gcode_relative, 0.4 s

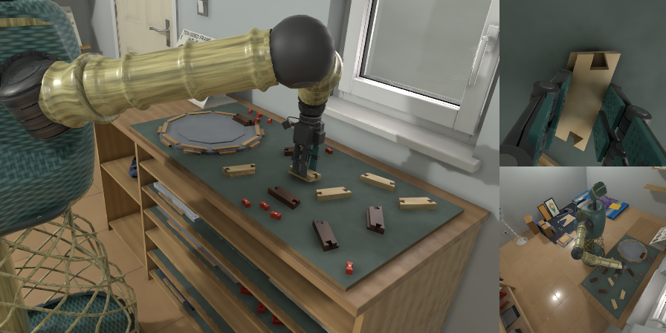R 740 -284 50, 0 0 -100, 98 21 0, 33. Base. Camera -25 -1106 625, 50 73 -46, 84 -54 5

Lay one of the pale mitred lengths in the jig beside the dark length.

G91 G1 X2.5 Y57.6 Z37.7 A0.0 B0.0 C4.7 S23.4
